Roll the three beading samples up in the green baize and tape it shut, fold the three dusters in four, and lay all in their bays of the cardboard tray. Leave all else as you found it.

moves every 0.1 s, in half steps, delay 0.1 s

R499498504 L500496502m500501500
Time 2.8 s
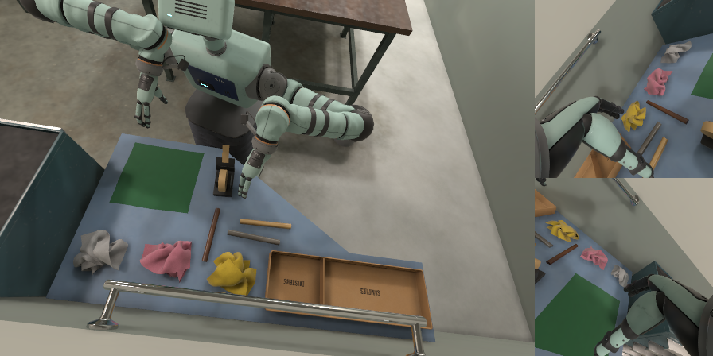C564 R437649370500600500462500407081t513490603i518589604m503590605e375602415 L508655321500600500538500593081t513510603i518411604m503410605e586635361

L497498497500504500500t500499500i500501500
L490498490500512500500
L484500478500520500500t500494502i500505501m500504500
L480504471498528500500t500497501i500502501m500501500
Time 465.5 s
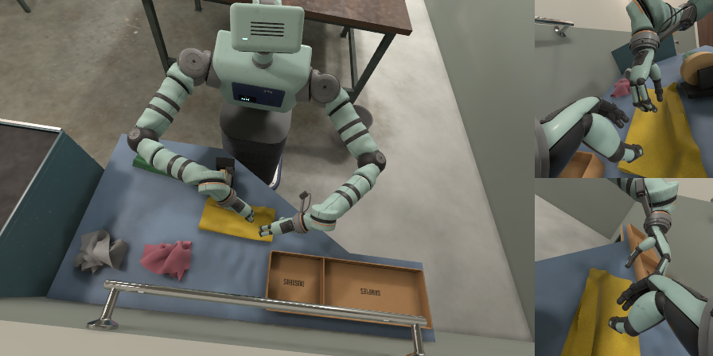C564 R506705312506600506583498444022t512522604i518557605m503557605e423671361 L526701299468592524587518546040t513487605i518434606m504434606e612670350

R495498513495480503500t500498500i500502500m500502500 L462498498486526489500
R493496513495478503500t500498500i500502500m500502500 L462500498488526489500
R493496513495478503500t501498500i500502500m500502500 L459502499488526489500
R495498513495478503500t501497500i500502500m500502500 L457502501486526489500i500501500m500501500
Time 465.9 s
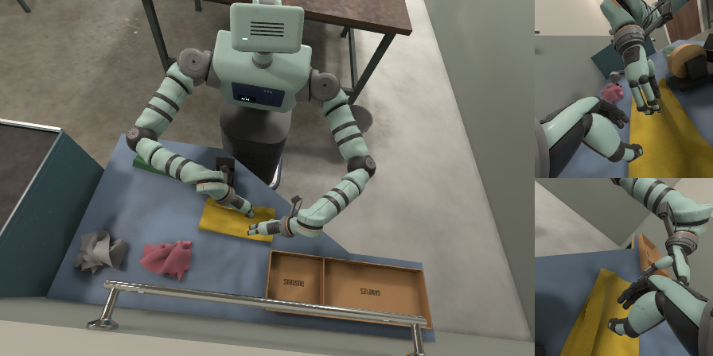C564 R505705314503600503591498459027t512520604i518559605m503559605e422672362 L519702298481596520596514526038t513486605i518435606m504435605e601669344

R495498513495480503500i500502500m500502500 L457504501486526489500
R495496513495480503500t500497500i500502500m500502500 L454506502486524491500t500499500
R495496513495478503500i500502500m500502500 L452506504486526491500
R495498513493478503500t500498500i500502500m500502500 L454506504486526489500
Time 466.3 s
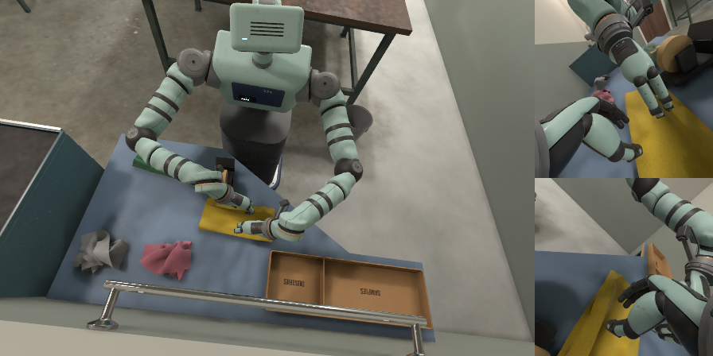C564 R504705317501600499597499474032t513517604i518562605m503562605e421672362 L509703298492599513600507505037t513486605i518436606m504436605e589668340

R495498511495484503500 L464504504490518492500
R496496507498490502500 L474502505493512494500
L489500504
R502498502500498500500 L497498503498502500500
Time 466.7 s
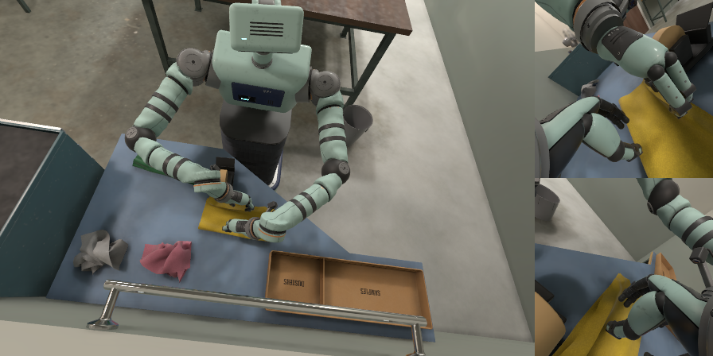C564 R502705319499600495599500487036t513515604i518564605m503563605e420672362 L501705298500600506599501489037t513485605i518436606m504436605e578667338

R502498502
L502496502
hold
hold
hold
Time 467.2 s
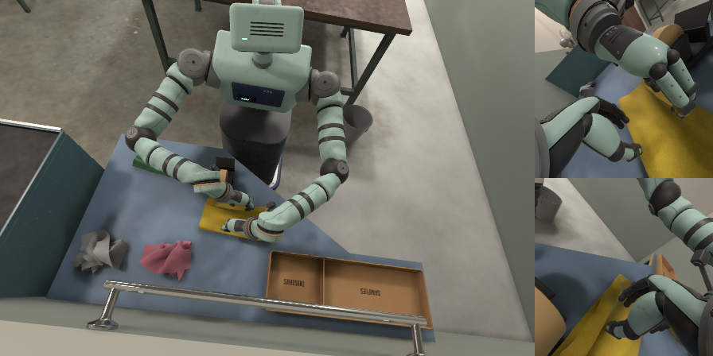C564 R502705319499600495599500488036t513515604i518564605m503563605e421672362 L501705298500600505599500488037t513485605i518436606m504436605e577667338

R502496502 L503496503
hold
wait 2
R502498502 L500498502
R502500502 L500500502
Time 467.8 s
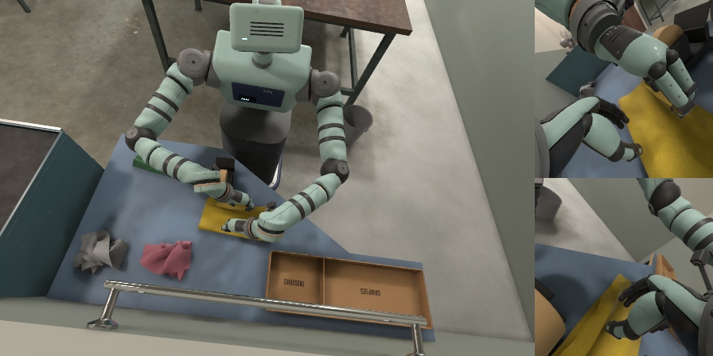C564 R503705319499600495599500488036t513515604i518564605m503563605e421672362 L501705298500600505599500488037t513485605i518436606m504436605e578667338

R500502502 L502502502
R500502502 L502502502
L502502502
R502500502
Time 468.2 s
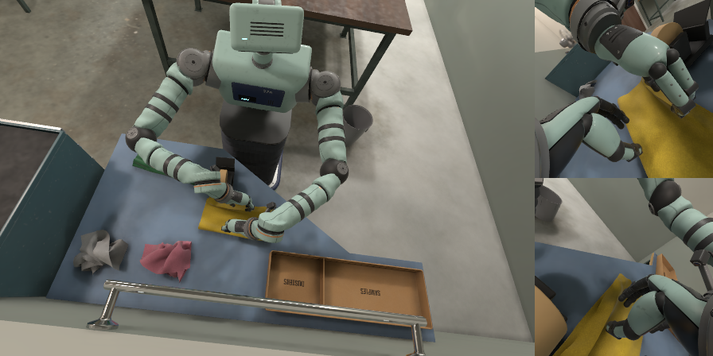C564 R503706319499600495599500488036t513515604i518564605m503563605e421673363 L501706298500600506599500488037t513485605i518436606m504436605e578667339

R500500502
R500502502 L499498504
R500502502t500502500i500499500m500499500 L499500504t500498500i500502500m500501500
R502502502t500507499i500496499m500498499 L502500502t500494499i500505499m500503499
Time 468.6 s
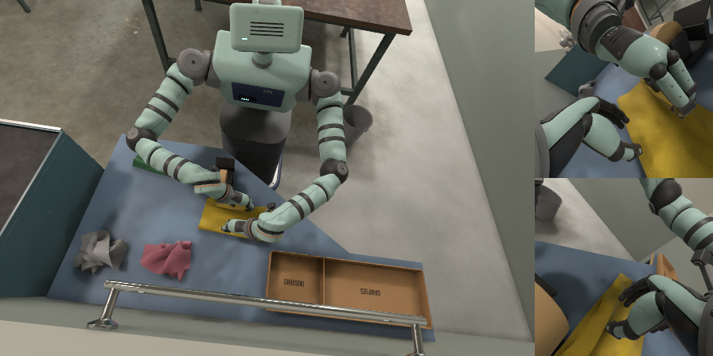C564 R503707319500600495599500488036t513515604i518564605m503563605e421673363 L501707298500600505599500488036t513485605i518436606m504436605e578667339

R502500502t500502500i500499500m500499500 L502500502t500499500i500502500m500501500
R500500502t500506499i500496499m500498499 Lt500494499i500504499m500503499
Rt500498500i500501500m500500501 L502500502t500499500i500501500m500502500
Rt500503500i500498500m500499500 Lt500498500i500501500m500501500
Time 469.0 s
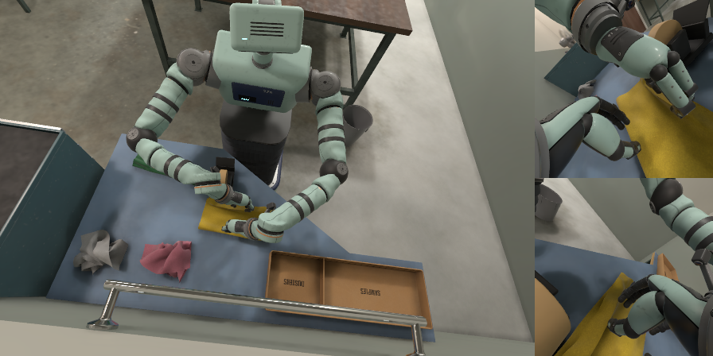C564 R503708319499600495599500488028t513520604i518560605m503562605e421674363 L501707298500600505599500488028t513481604i518440605m504439605e578668339

R502500502t500499501i500500501 L500498502t500494499i500504500m500502500
Rt500501500i500499500 L499500504t500499500i500500501m500500501
Rt500507498i500495499m500497499 Lt500495499i500503499m500502499
R500500502t500499500i500499500m500498500 L502500502t500503501i500498500m500501500
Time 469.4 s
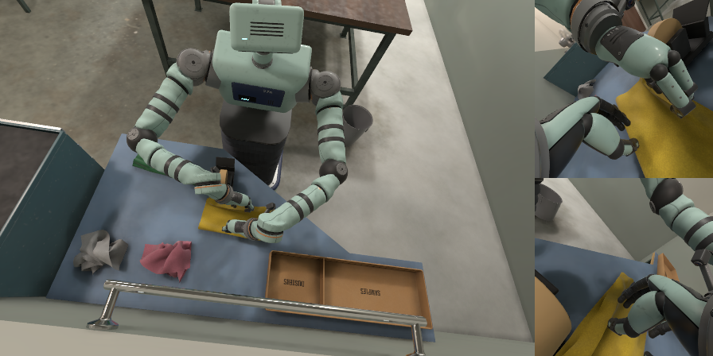C564 R503708319499600495599500488027t513521604i518560605m503561605e421674363 L501708298500600505599500488024t513477604i518442605m504440605e577668339

Lt500502501i500501500
Rt500501500i500499500 L502500502t500498500i500503500m500501500
R501498504t500500501i500499500m500499500 Lt500499500i500500501m500500501
R501500504t500502500 Lt500494499i500503500m500502500
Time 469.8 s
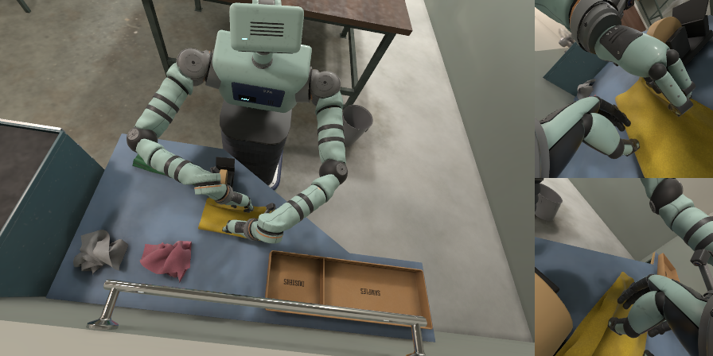C564 R503709319500600495599500488024t513522604i518558605m503559605e421674363 L501709298500600505599500488022t513477604i518444605m504442605e577669339

R500500502t500506499i500496500m500497500 L502500502t500502500i500499500m500501500
R500500502t500501500i500501500m501500500
Rt500504499i500498499m500499500 L499500504t500501501i500501500
R502498502t500499500i500499500m500498500 Lt500495499i500505499m500502499
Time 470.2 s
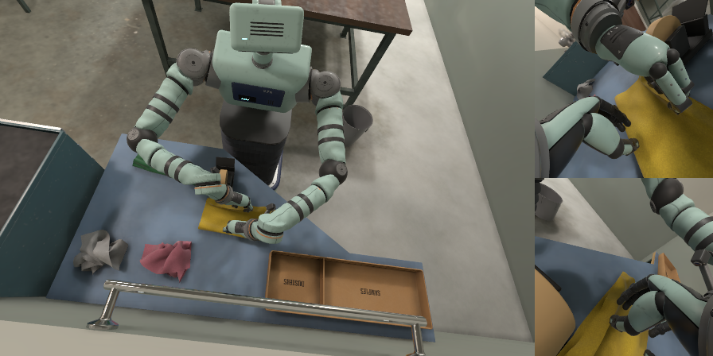C564 R503709319499600495599500488020t513525604i518556605m504558605e421675363 L501709298500600505599500488022t513478604i518443605m504443605e577669339

R500500502t500501500i500499500m500499500 L502498502t500499500i500501500m500502500
R500500502t500505499i500496500m500498500 L502500502t500497499i500502499
Rt501511497i500493498m500497499 Lt500494499i500504499m500502500
R502500502t500497501i500500501m500499501 L502500502t500501500i500500501m500499500
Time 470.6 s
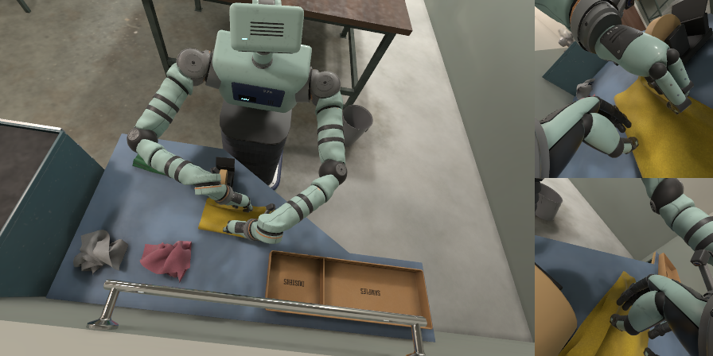C564 R503710319499600495599500488014t513528603i518553605m503556605e421675363 L501710298500600506599500488016t513475604i518447605m504444605e577669339

Rt500496502i500502501m500500501 Lt500497500i500501500m500501500
Rt500499501i500499500m500499500 Lt500503501i500498501m500500501
R500498502t500499501i500499500m500499500 L500498502t500497500i500502500m500502500
R500500502m500498500 L500500502t500501501i500500501
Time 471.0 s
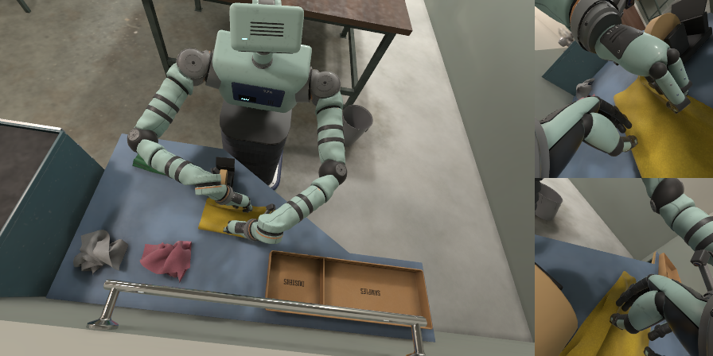C564 R503710319499600495599500488013t513528604i518552605m503554605e421675363 L501710298500600506599500488014t513473604i518447605m504445605e577670339

Rt499502500i500497500m500495500 Lt500497501i500504500m500505500
Ri500497500m500495500 L502498502m500505500
Rt500505499i500498500m500499500 Lt500499500i500502500m500502500
R502498502t500501500m500498500 L501498504t500494498i500504499m500501499
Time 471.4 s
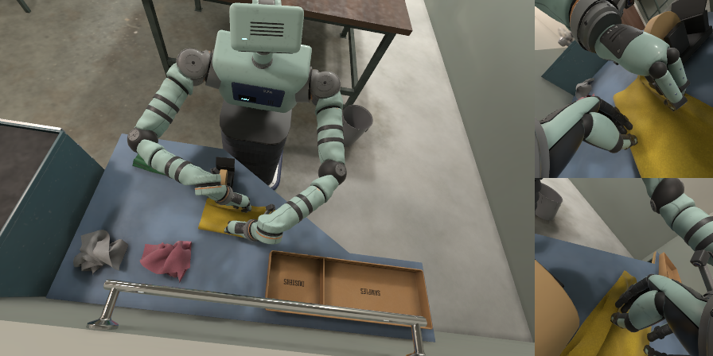C564 R503711319499600495599500488008t512529604i518549605m503550605e421676363 L501711298500600506599500488008t513471605i518451605m504450605e577670339

R502500502t500502499i500499499m500498499 L501500504t500499500i500501500m500502500
Rt501507498i500495499m500496499 L502502502
R500498502t500503500i500497500m500496500 L500502502t500497500i500504500m500504500
Rt500501501i500498501m500496500 L500500502t500495500i500505500m500505500
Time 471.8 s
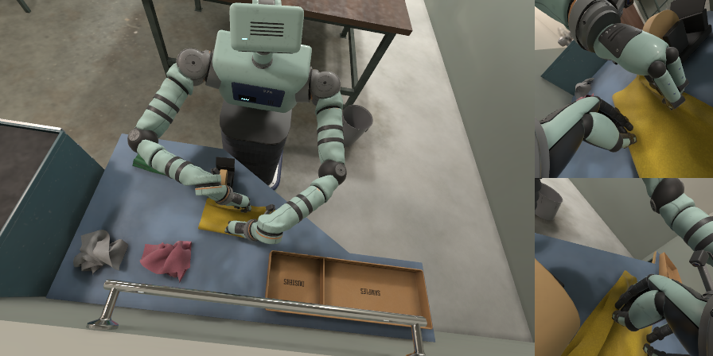C564 R503711319499600495599500488001t513534603i518547604m503547605e421676363 L501712298500600505599500488005t513469605i518452605m504451605e577670339

Rt499500502i500498501m500496501 L502500502t500495500i500505500m500505500
R502498502t500502501i500496500m500496500 L502500502t500496500i500503500m500505500
R502500502t500502500i500497500m500499500 L502502502t500496498i500504498m500501499
R500502502t501506498i500496499m500498499 L502502502t501490496i499508497m500503498
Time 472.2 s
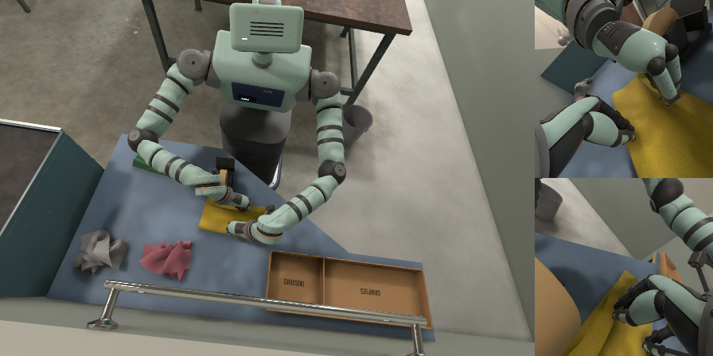C564 R503711319499600495599500488000t513534605i518544605m503543605e421676363 L501713298500600505599500488000t513465605i518456606m504457605e577671339

R500502502t501511496i499493497m500496498 L500500502i499508497m500502499
R502502502t501514494i499490496m500495498 L499500504t501488496i499509497m500503499
L501500504t502486495i499511496m500503499
hold
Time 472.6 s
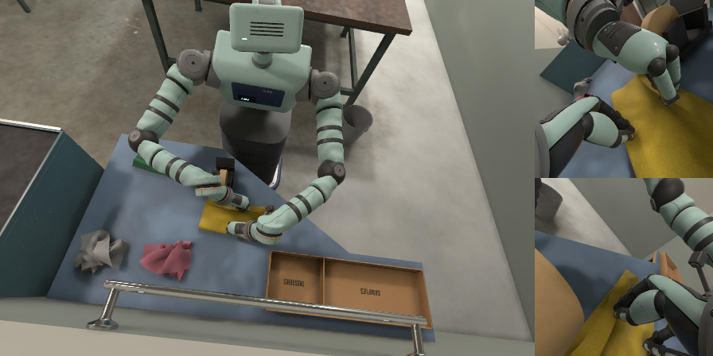C564 R503712319499600495599500488000t512537604i517543605m503541604e421677364 L501714298500600505599500488000t512463604i518457606m504458605e577671339

R500498502
Lm500504498
hold
hold
hold
Li498510496
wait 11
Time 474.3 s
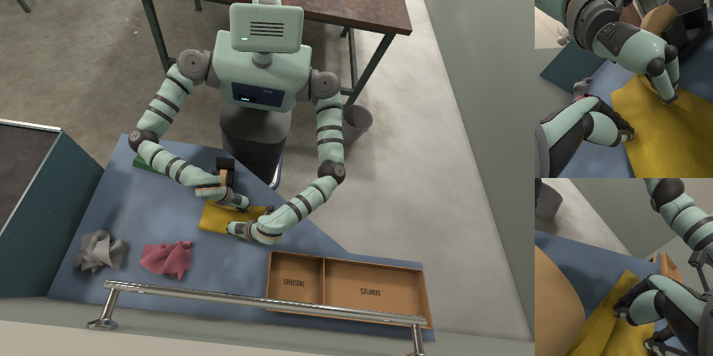C564 R503713319499600495599500488000t512538603i518543605m503541605e421677364 L501714298500600505599500488000t511463604i517459605m503459604e577671339

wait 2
R502492502502500500500t502511496i499491496 L501490504i500510496
R502486500504500501500t502507497i499494497m500499499 L501484506t503491497i500507497m501501499
R502484500504500499500t501497500i500502499m500505500 L499484506502500500500t502502500i501495501m500495501
R502484502506500499500t501496501i500503500m500505501 L499484506t502503500i500497500m500497501
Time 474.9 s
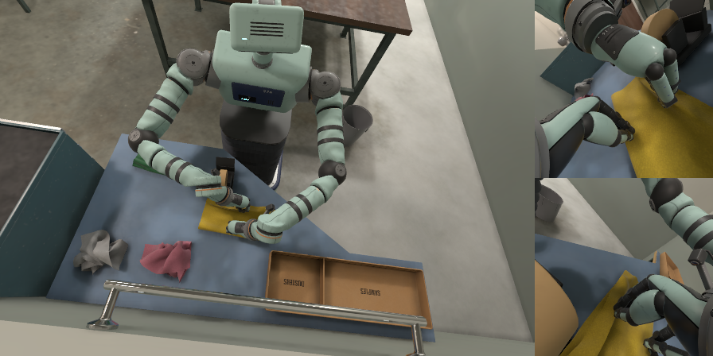C564 R503711319499600497599500488000t512537604i517543605m503541604e421676363 L501712298500600506599500488000t511463604i517459605m503458604e578671339

Rt501491501i500508500m500509501 L501488506t502507500i500490501m500492501
Rt501495501i500503501m501504501 L501492506t501501500i500496500m500499500
Rt500492500i500507500m501508500 Lt501506500i500493499m500495500
Rt500497500i500502500m500502500 L499496504t500502500i500497499m500499500
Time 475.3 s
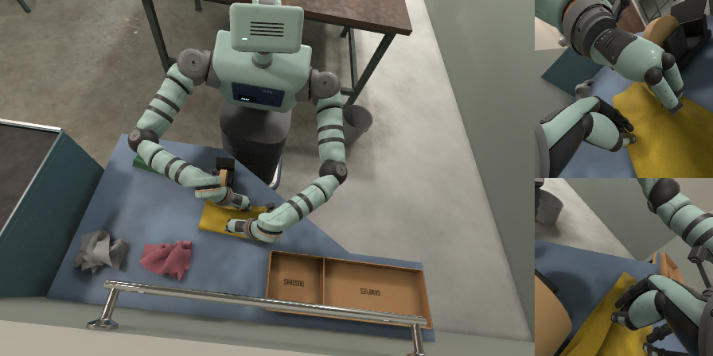C564 R503710319500600500599500488006t513530605i517549606m503549605e422675363 L501710299500600506599500488003t512468604i517453606m503453605e578670339

R502496502t500493500i500507500m500507500 L501496506t500507500i500493500m500493500
Rt500498500i500502500m500502500 Lt500502500i500497500m500498500
Rt500493500i500506500m500507500 Lt500507500i500493500m500493500
Rt500493500i500506500m500506500 L501496504t500509500i500492500m500492500
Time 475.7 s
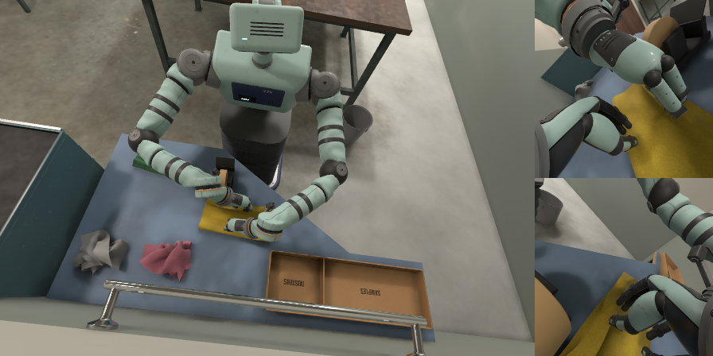C564 R503710319500600500599500488017t513525605i517554605m504554605e422675362 L501710300500600506599500488013t512473604i517448605m503448605e578670339

Rt500494500
hold
L500498502i500498500
hold
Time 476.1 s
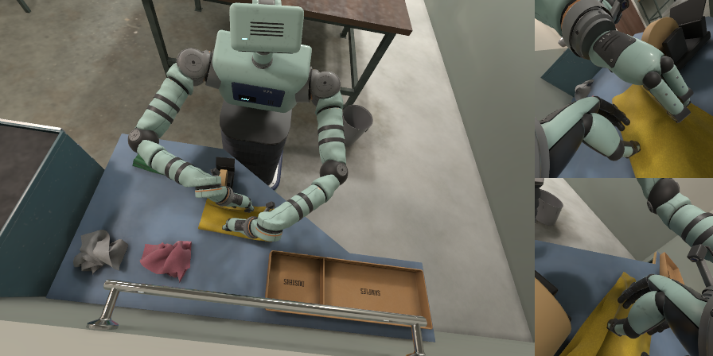C564 R503710319500600500599500488029t513518605i517560605m503560605e422675362 L501710300500600506599500488029t512482604i517440605m503440605e578670339

hold
Rt500498500i500502500m500502500 Lt500502500i500498500m500497500
L501496504
Rt500498500i500502500m500502500
hold
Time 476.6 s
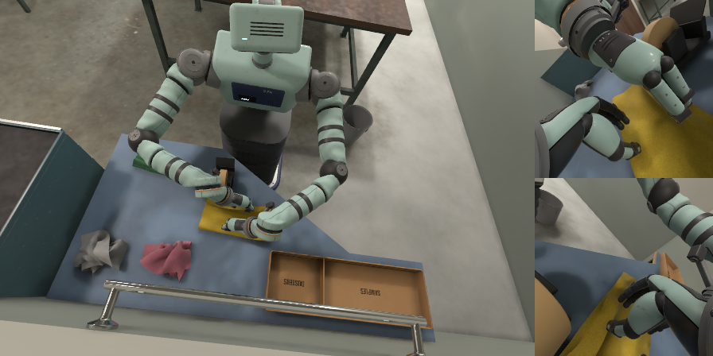C564 R503710319500600500599500488033t512517605i517562605m503562605e422675362 L501710300500600506599500488033t512483604i518438605m503437605e578670339

R500500502t500499500i500501500m500501500 L502498502t501501500i500499500
R500508502t500499500 L501506504
R502516502i500501500m500501500 L501512504t500501500i500499500m500499500
R502518502 L501512504t500501500
R500512502 L502510502
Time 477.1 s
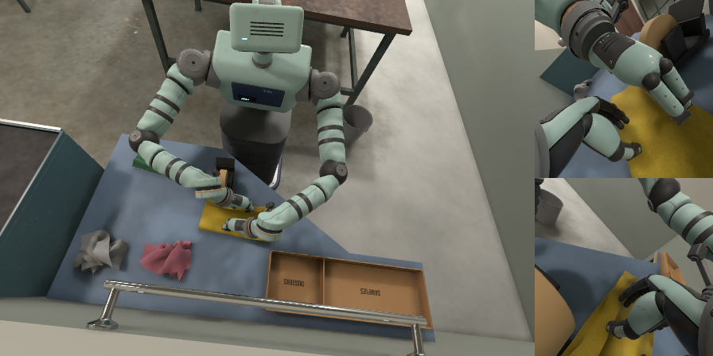C564 R503712319500600500599500488035t512516604i518563605m503563605e422676363 L501712300500600506599500488035t513484604i518437605m503437605e579671339

R500504502
hold
hold
R500498502t501499500
R500500502 L500500502
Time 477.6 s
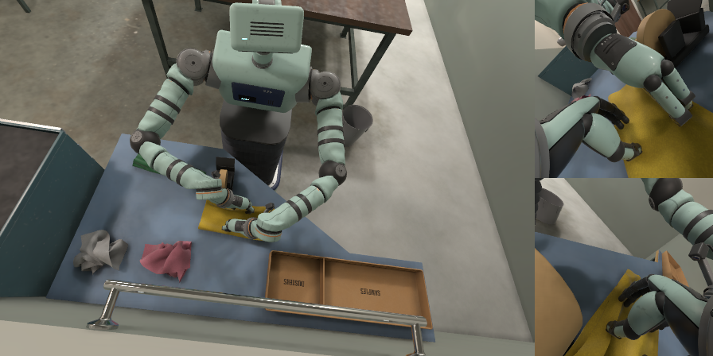C564 R503714319500600500599500488035t512516604i518564605m503564605e422677363 L501714300500600506599501488036t513485604i518437605m503436605e578672340

R500500502 L500502502
R500500502t500499500 L501502504
R502500502 L501502504
R502500502 L502502502
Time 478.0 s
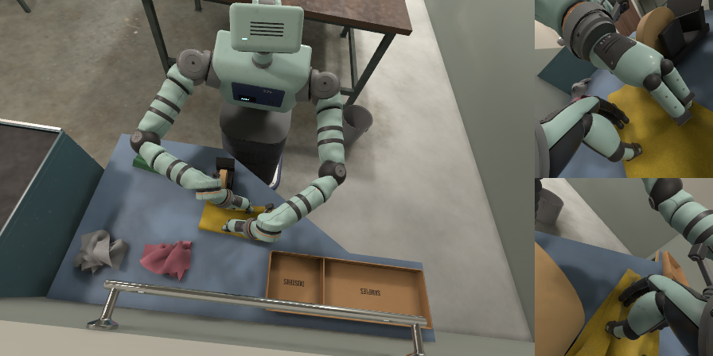C564 R503715319500600500599500488036t513515604i518564605m503564605e422677363 L501715300500600506599501488036t513485604i518437605m503436605e578673340

R500500502 L500502502
R500500502 L500502502
R500500502t500502500i500498500m500498500 L502502502t500498500i500502500m500502500
R502500502t500505499i500496499 Lt500495500i500503500
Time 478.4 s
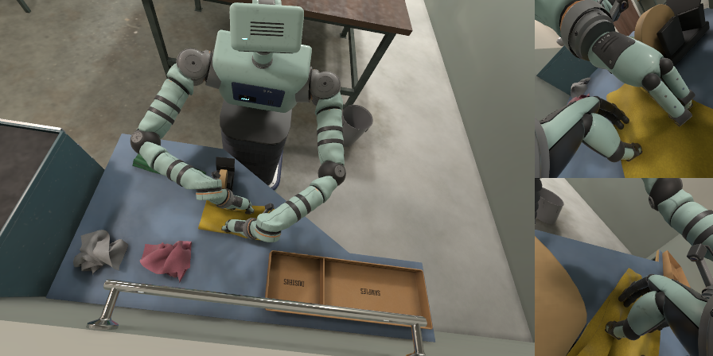C564 R503715319500600500599500488036t513515604i518563605m503563605e422678363 L500716300500600506599501488035t513485604i518437605m503437605e578673340

R502500502t500511498i500493499m500496499 Lt501489498i500506499m500503499
R500500502t501514497i500491498m500495498 L502502500t501486497i500508498m501505499
R500500502t500510498m500496499 Lt501490498i500506499
R500500500t500503500i500497500 Lt500497500i500502500
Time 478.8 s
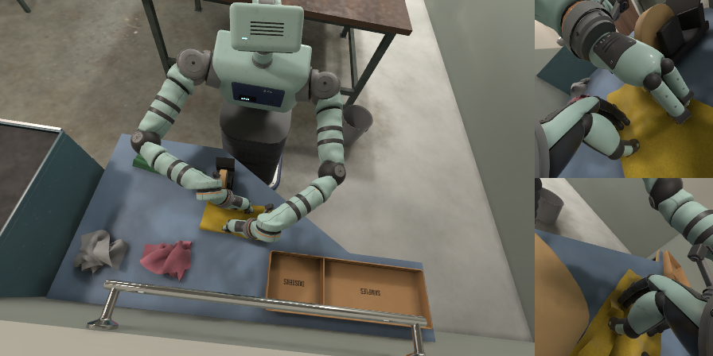C564 R503716319500600500599500488022t513524603i518557604m503559604e422678364 L500716300500600506599501488023t513476603i518443604m503439604e578673340

R500500500t499498501i500500501m500499501 L502502502t499502501i500500501m500501501
R500500502t500497502i500501501 Lt499503501i500499501
Lm500501501
Rt500498501 Lt500502501
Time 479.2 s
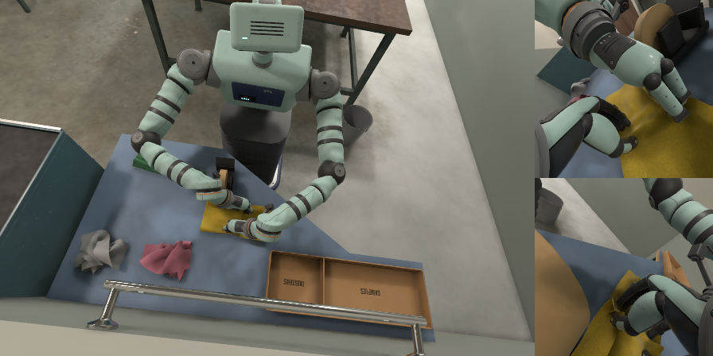C564 R503716319500600500599500488017t513526604i517554604m503557605e422678364 L500716300500600506599501488019t513475603i518444605m504442604e578673340

R500502502m500499500
Rt500496501i500502501 Lt500503501i500499500
Rt500494501i500504501m500501501 Lt500504501i500498501m500499501
Rt499493501i500505501m500503501 Lt499505501i500497501
Ri500505501 Lt499505501i500497500
Rt500494501i500505501m500503500 Lt499505501m499498501
Rt500494501i501505501m500503500 Lt499505501
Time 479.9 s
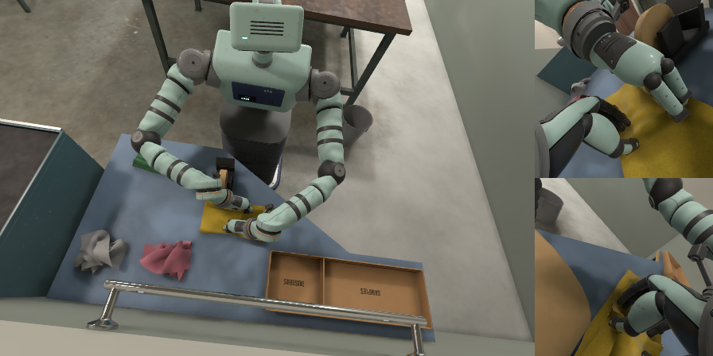C564 R503716319500600500599500488022t513523604i517556605m503558605e422678364 L500716300500600506599501488023t513477604i518442605m504442605e578673340

R500502500i501505501 Lt499506500
Rt500498500i500502500m500499500 Lt500502500i500502500m500501501
Rt500505499i500498500 L502502500t500495499m500501500
Rt501510498i500494499m500497499 Lt501489498i500506499m500502500
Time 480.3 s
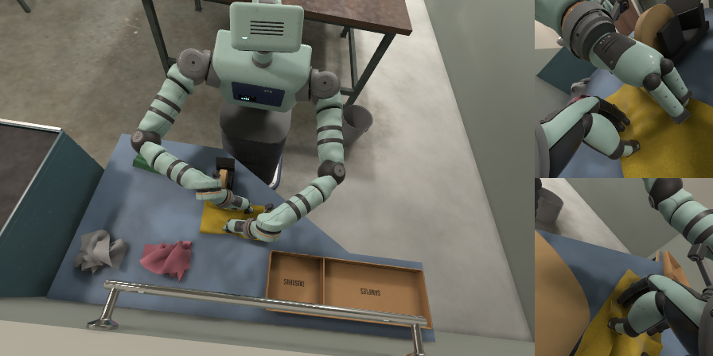C564 R503716319500600500599500488025t513521604i518557605m503560605e422678364 L500716300500600506599501488026t513480604i518441605m503442605e578673340

Rt501514497i500492498m500496499 Lt501485496i500507498m500503499
Lt501488497i500507498m500503499
Rt500508498i499495499m500497500 L502502502m500503499
Rm500498500 Lm500503500
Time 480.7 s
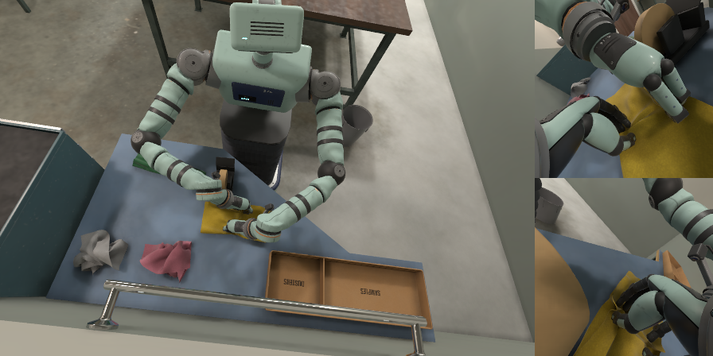C564 R503716319500600500599500488009t513532602i518551604m503555604e422678364 L500716300500600506599501488009t514468602i518447604m503444604e578673340

Rt500504499i500496499m500498500 Lt500496499i500504499
R500502502t500501500i500498500 L502502502t500496499m500502500
Rt500498501i500500501 Lt500497499i500502500
Rt500496502i500501501m500500501 Lt500499500i500501500
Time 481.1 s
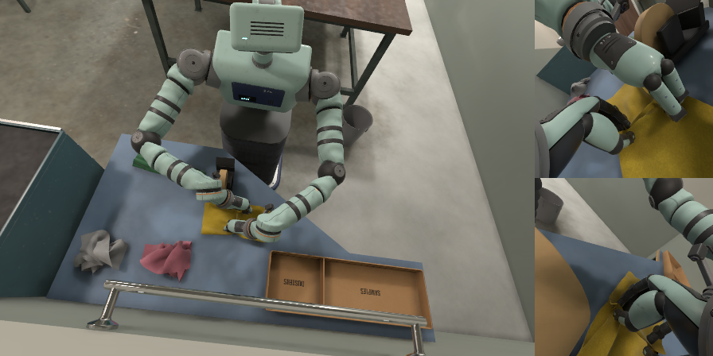C564 R503716319500600500599500488004t513535602i517549604m503553604e422678364 L500716300500600506599501488005t514466602i518449603m503447604e578673340

L502504502t500502501i500499501m500500501
Rt500498501 Lt500501501i500500501
Lt500496499i500503499m500502500
Ri500500501m500499500 Lt500493498i500505499m500503500
Rt500504499i500497500m500498500
